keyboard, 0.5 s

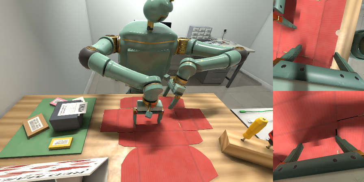R 78 483 409, 0 100 -1, -100 0 -8, 109. L 201 448 534, -31 95 -11, -6 9 99, 110. Base. Camera 498, 3 59 81, 100 -5 0

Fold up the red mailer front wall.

L> a1 r22 s31 i2 q1 l14 x25
